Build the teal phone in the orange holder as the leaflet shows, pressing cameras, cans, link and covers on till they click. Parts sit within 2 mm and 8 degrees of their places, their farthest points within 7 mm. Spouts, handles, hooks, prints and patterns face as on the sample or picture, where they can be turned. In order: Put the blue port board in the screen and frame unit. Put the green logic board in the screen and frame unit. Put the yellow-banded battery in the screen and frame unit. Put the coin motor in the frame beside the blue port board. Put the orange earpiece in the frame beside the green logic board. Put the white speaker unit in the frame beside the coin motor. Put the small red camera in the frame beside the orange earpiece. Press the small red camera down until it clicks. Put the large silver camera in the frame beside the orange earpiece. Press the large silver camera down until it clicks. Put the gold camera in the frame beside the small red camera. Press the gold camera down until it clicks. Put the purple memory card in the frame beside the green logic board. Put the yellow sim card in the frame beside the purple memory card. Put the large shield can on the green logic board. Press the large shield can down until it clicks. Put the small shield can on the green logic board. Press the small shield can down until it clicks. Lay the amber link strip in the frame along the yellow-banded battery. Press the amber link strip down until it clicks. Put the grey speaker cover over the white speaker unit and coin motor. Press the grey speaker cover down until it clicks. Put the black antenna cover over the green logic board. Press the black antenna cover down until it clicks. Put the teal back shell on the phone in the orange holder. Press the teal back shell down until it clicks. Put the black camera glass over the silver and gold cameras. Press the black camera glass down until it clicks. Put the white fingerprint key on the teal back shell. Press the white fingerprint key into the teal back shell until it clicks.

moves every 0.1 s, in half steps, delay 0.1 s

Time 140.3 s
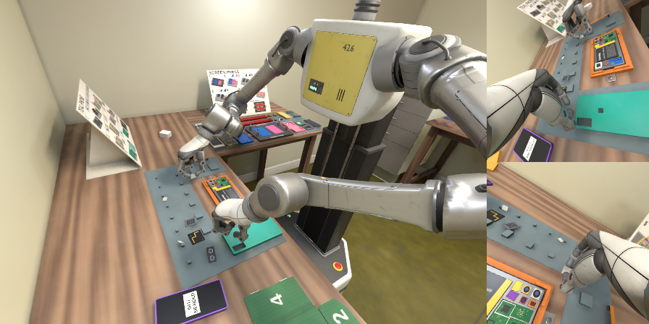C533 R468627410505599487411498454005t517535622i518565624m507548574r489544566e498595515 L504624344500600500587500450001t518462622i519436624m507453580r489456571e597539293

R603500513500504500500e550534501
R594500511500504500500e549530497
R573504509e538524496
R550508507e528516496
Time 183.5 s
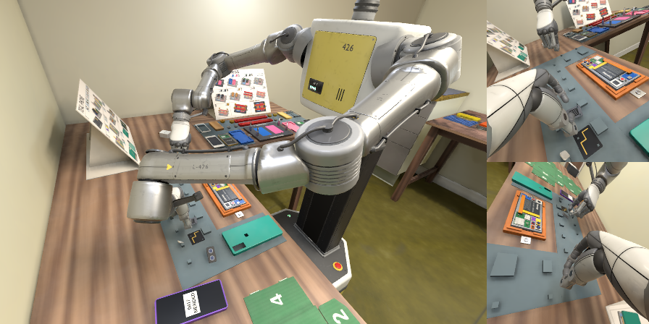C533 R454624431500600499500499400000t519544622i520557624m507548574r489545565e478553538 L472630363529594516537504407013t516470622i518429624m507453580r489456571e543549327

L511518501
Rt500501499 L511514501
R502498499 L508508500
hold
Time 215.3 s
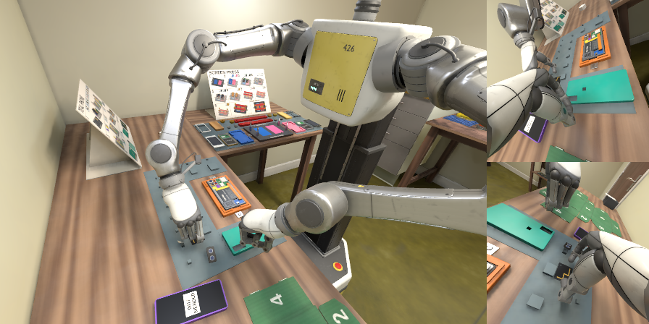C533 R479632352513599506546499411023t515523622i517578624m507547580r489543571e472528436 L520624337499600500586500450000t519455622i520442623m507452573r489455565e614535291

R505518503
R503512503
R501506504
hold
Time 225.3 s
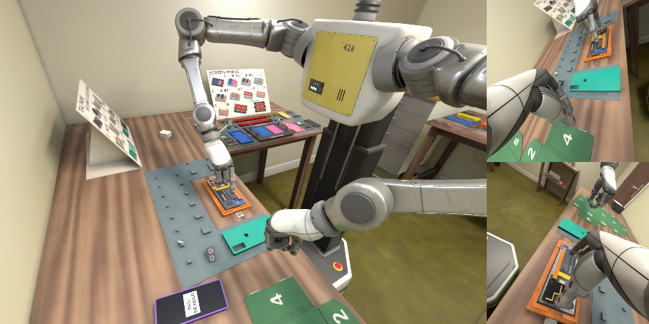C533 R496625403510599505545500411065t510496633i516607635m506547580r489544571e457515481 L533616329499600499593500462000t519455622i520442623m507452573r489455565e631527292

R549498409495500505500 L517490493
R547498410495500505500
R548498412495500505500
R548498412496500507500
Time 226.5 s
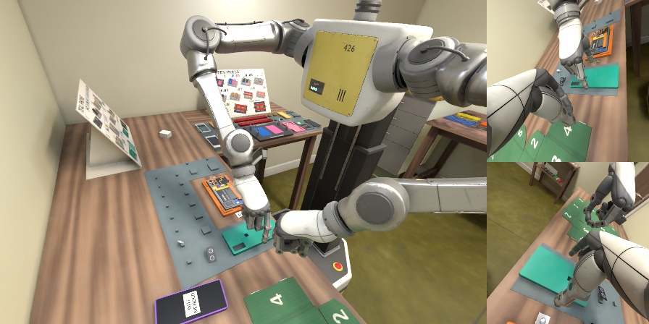C533 R520627356500600500545500411062t510498634i516605635m506547580r489544572e472520435 L538614327499600500594500465000t519455622i520442623m507452573r489455565e635523293

hold
hold
R501510504
R501522504
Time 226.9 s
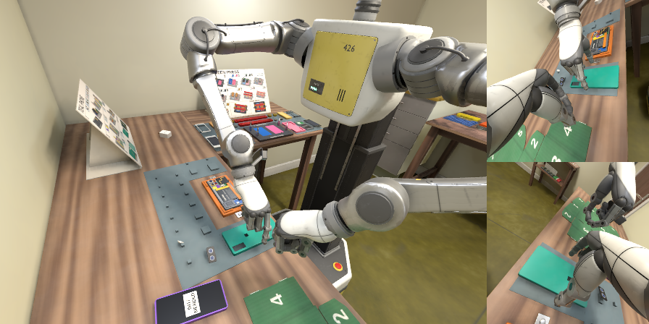C533 R520627356500600500545500411062t510498634i516605635m506547580r489544572e472521435 L538614327499600500594501465000t519455622i520442623m507452573r489455565e635523293

R501526502
R501522502498502501500
R501516502
R501510504
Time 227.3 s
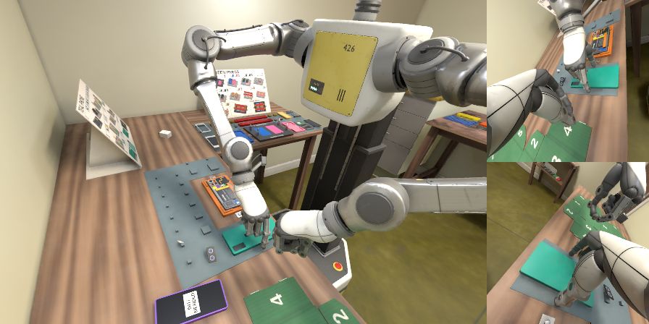C533 R520633356500600500544500410062t510498634i516605635m506547580r489544572e472526436 L538614327499600500594500465000t519455622i520442623m507452573r489455565e635523293

hold
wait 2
Rt500502500i500496500
Rt501505500i500493500
Rt502508500i500493500
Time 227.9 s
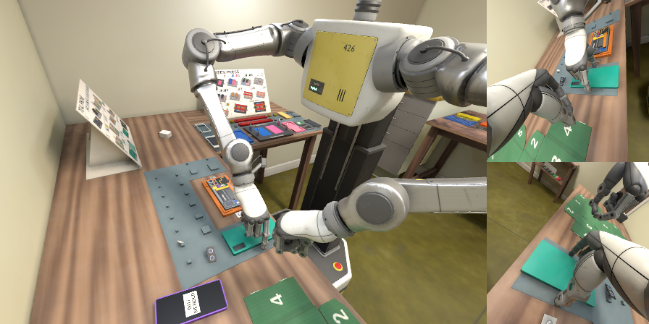C533 R520634356500600500544500410062t510498634i516604635m506547580r489544572e472528436 L538614327499600500594500465000t519455622i520442623m507452573r489455565e635523293

Rt501505500i500493500
Rt501505500
Ri500495500
Rt500508501i500492501m501500497r500500497
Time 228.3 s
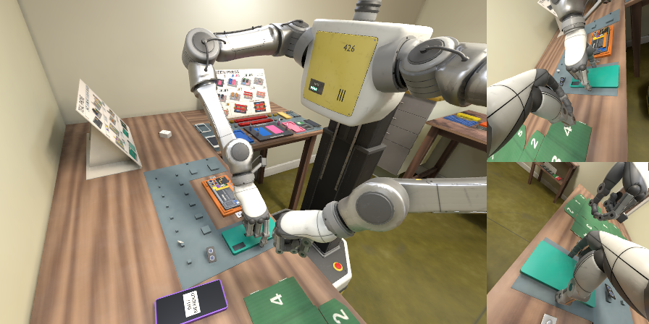C533 R520633356500600500544500410052t511504634i516597635m506547580r489544572e472528436 L538614327499600500594500465000t519455622i520442623m507452573r489455565e635523293

Rt500507501
Rt500508500i500492500m500500496r500500497
Rt500507500m500500497r500500497
Rt500507500m500500497r500500497
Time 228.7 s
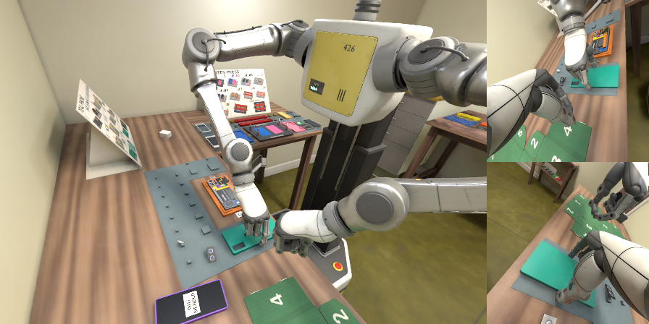C533 R520633356500600499544499410051t511504634i516595635m507547577r489544569e472528436 L538614327499600500594501465000t519455622i520442623m507452573r489455565e635523293

Rt500507500m500500497r500500497
R501500502
R501498502t500507500m500501497r500501498
R501492502
R501484502500502500500
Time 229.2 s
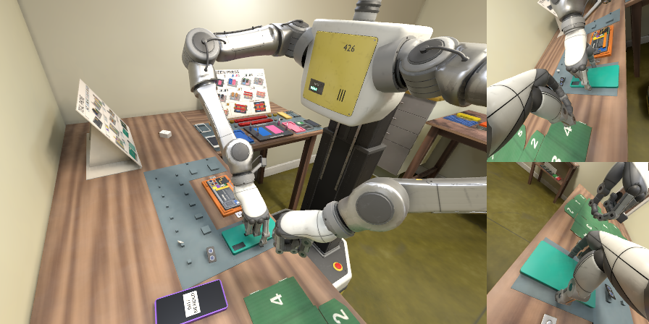C533 R520633356500600500544500410051t511504634i516595635m507547573r489544565e472528436 L538614327499600500594500465000t519455622i520442623m507452573r489455565e635523293

R501476502500516500500t500508500e498480501
R499472504500530500500t500508500e497484503
R494468514500538500500t500507500e490486515
R487468529500540500500t500507500e483490528 Lt500499499
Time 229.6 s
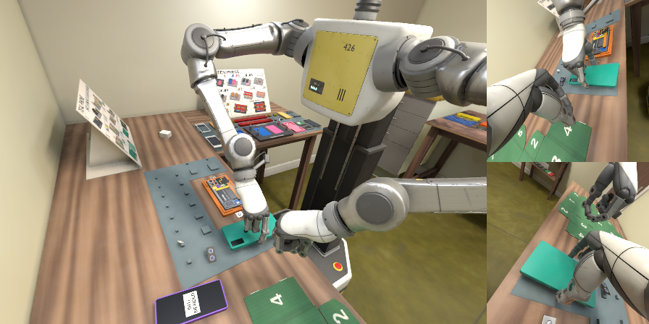C533 R520629356500600500534500406051t511504634i516595635m507548571r489545564e471525437 L538614327499600500594500465000t519455622i520442623m507452573r489455565e635523293

R478476541500542500500t500507500e479500537
R474488549500540500500t500507500e478506541
R473496551501540502500t500507501e481516543
R473500553501540502500t500507501e483520542 Lt500498500
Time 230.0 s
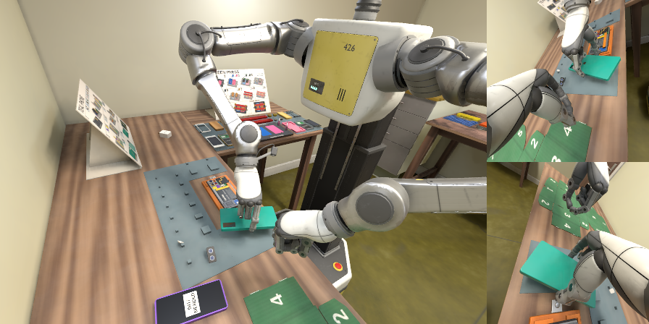C533 R516625364500600500505500400051t511504633i516595635m507548571r489545564e467524445 L538614327499600500594501465000t519456621i520443623m507452573r489455565e635523293

R473500553500540500500t500508500e485520542
R473500553500540500500t500508500e486518539
R473498551501540502500t500508500e487514537
R473500553501540502500t499507500e491518534
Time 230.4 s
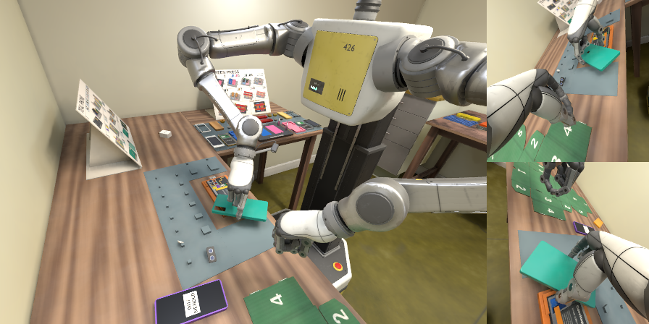C533 R510625374500600499476500403051t511504634i516595635m507548571r489545564e463528454 L538614327499600500594501465000t519456622i520443623m507452573r489455565e635523293

R473498551501540502500t499507500e492516531
R473500553500540500500t499507500e493516533
R473498551500540500500t499508500e494514531
R473500553502540499500t499508500e496518530
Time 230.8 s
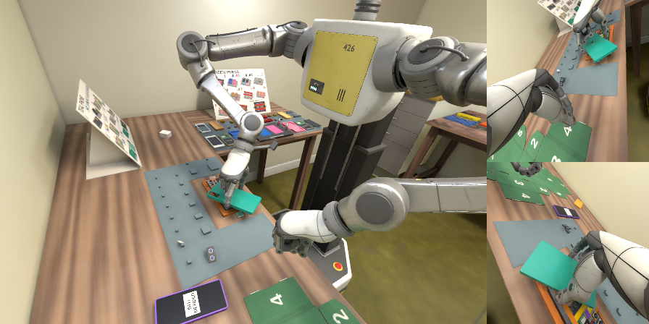C533 R504625385500600499449499414051t511504634i516595635m507548571r489545564e461532462 L538614327499600500594501465000t519456622i520442623m507452573r489455565e635523293

R474502549502540501500t499508500i501493500e497520526
R478504546501540502500t499507500e499520519
R483506534501540502500t499507500
R489510522502538499500t499507500
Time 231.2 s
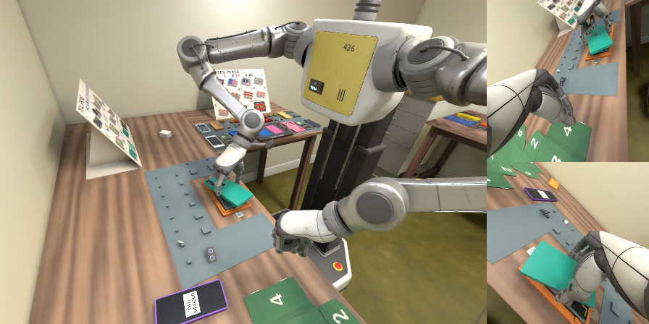C533 R498625395500600499426499432051t511504633i517595635m507548571r489545564e460536468 L538614327499600500594500465000t519456622i520442623m507452573r489455565e635523293

R496510509502532499500t499508500
R499508504501526502500t499508500
R502504501501516502500t499508500
Rt499507501 Lt500498499
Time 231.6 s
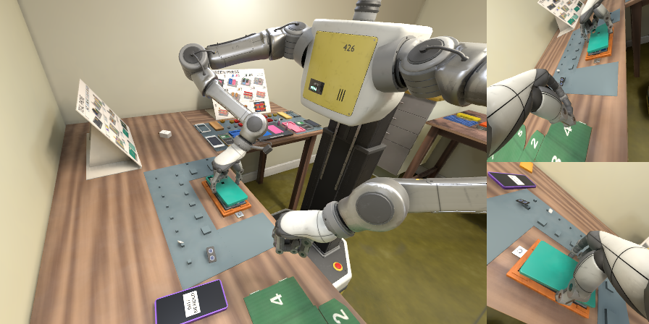C533 R497627397500600500412500452051t511504633i517595635m507548571r489545564e462542468 L538614327499600500594500465000t519456622i520442623m507452573r489455565e635523293

Rt499507501
Rt499508500
Rt499508500
R498502501t499508500
